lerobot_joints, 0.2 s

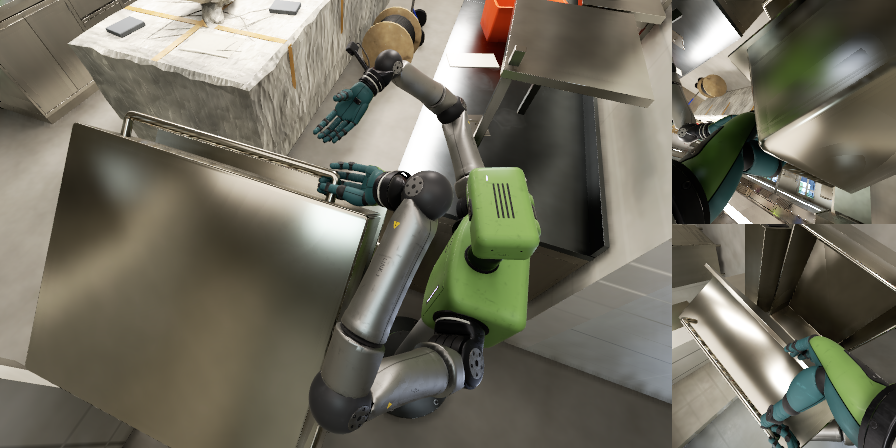R joints 117 61 -73 96 132 -62 140, 508 -160 1488, 21 95 22, 40 12 -91, 96, tips 15 -12 123, 21 106 124, 4 106 125, -12 106 122, -28 105 102. L joints 134 33 -62 104 94 -95 -77, 417 85 1529, 99 4 -10, 5 62 78, 0, tips 16 -48 120, 23 -54 124, 5 -48 122, -12 -66 121, -27 -53 109. Camera 252 449 2007, 19 -51 -84, -93 -36 0
{"right_j1.pos": 116.6, "right_j2.pos": 61.2, "right_j3.pos": -73.1, "right_j4.pos": 96.4, "right_j5.pos": 131.6, "right_j6.pos": -61.9, "right_j7.pos": 140.3, "right_grip.pos": 100, "right_thumb_x.pos": 15.1, "right_thumb_y.pos": -12.2, "right_thumb_z.pos": 123.0, "right_index_x.pos": 21.4, "right_index_y.pos": 106.0, "right_index_z.pos": 124.1, "right_middle_x.pos": 4.5, "right_middle_y.pos": 105.7, "right_middle_z.pos": 125.3, "right_ring_x.pos": -12.0, "right_ring_y.pos": 106.2, "right_ring_z.pos": 121.7, "right_little_x.pos": -28.2, "right_little_y.pos": 104.6, "right_little_z.pos": 102.1, "left_j1.pos": 134.3, "left_j2.pos": 33.4, "left_j3.pos": -62.3, "left_j4.pos": 104.5, "left_j5.pos": 94.3, "left_j6.pos": -94.7, "left_j7.pos": -76.6, "left_grip.pos": 0, "left_thumb_x.pos": 15.9, "left_thumb_y.pos": -48.0, "left_thumb_z.pos": 120.2, "left_index_x.pos": 22.8, "left_index_y.pos": -54.1, "left_index_z.pos": 124.3, "left_middle_x.pos": 4.6, "left_middle_y.pos": -47.7, "left_middle_z.pos": 121.7, "left_ring_x.pos": -12.3, "left_ring_y.pos": -66.5, "left_ring_z.pos": 121.1, "left_little_x.pos": -27.1, "left_little_y.pos": -52.7, "left_little_z.pos": 109.1}

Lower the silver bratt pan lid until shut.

{"right_j1.pos": 113.4, "right_j2.pos": 66.8, "right_j3.pos": -72.1, "right_j4.pos": 95.3, "right_j5.pos": 134.9, "right_j6.pos": -65.9, "right_j7.pos": 135.4, "right_grip.pos": 100, "right_thumb_x.pos": 14.9, "right_thumb_y.pos": -12.0, "right_thumb_z.pos": 123.1, "right_index_x.pos": 21.8, "right_index_y.pos": 106.2, "right_index_z.pos": 124.0, "right_middle_x.pos": 4.8, "right_middle_y.pos": 105.0, "right_middle_z.pos": 125.8, "right_ring_x.pos": -11.9, "right_ring_y.pos": 105.6, "right_ring_z.pos": 122.0, "right_little_x.pos": -28.2, "right_little_y.pos": 104.3, "right_little_z.pos": 102.2, "left_j1.pos": 134.1, "left_j2.pos": 27.6, "left_j3.pos": -65.7, "left_j4.pos": 106.2, "left_j5.pos": 94.4, "left_j6.pos": -93.5, "left_j7.pos": -73.4, "left_grip.pos": 0, "left_thumb_x.pos": 19.1, "left_thumb_y.pos": -70.2, "left_thumb_z.pos": 108.3, "left_index_x.pos": 19.9, "left_index_y.pos": -39.5, "left_index_z.pos": 117.3, "left_middle_x.pos": 4.9, "left_middle_y.pos": -47.3, "left_middle_z.pos": 121.0, "left_ring_x.pos": -12.1, "left_ring_y.pos": -64.7, "left_ring_z.pos": 120.6, "left_little_x.pos": -27.5, "left_little_y.pos": -53.4, "left_little_z.pos": 109.1}
